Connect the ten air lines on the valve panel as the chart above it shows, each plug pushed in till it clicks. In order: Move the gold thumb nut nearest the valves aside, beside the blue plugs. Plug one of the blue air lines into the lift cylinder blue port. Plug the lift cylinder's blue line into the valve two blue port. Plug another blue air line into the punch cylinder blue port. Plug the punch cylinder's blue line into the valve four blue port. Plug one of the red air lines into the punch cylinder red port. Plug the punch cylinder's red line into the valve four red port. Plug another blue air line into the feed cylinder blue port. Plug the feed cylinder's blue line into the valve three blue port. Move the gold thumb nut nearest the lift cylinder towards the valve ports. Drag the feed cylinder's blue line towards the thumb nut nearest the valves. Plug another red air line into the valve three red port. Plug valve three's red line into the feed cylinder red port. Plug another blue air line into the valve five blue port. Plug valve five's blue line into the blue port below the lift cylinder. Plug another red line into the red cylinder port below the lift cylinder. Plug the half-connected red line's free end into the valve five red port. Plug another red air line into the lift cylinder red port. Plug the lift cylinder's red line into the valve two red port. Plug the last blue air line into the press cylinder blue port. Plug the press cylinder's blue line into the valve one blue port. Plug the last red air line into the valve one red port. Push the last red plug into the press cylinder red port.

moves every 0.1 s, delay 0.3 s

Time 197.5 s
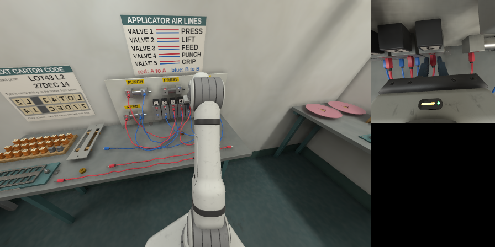C537 R507617449490587548598500521025e516540332 E471537

R501492494500501500500
R503478485500502500500
R505468475500504500500
R506469469500507500500
R506478465500511500500
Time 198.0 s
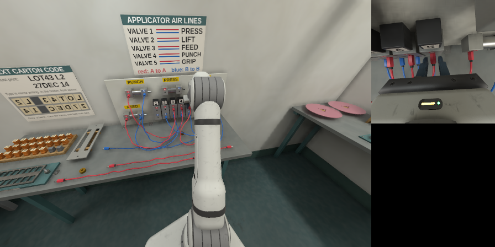C537 R507615447490588547598500520026e516540331 E471537

R505488462500515499500
R505496461500518499500
R504501463500519500500
R505503463500519500500
R504505464499519500500
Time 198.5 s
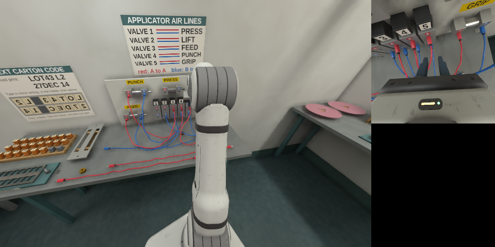C537 R510604430500587549600500501026e515529314 E471537

R504506464499519500500
R504507464500518499500
R503506463500518499500
R502506463499519500500
R502507464499519500500
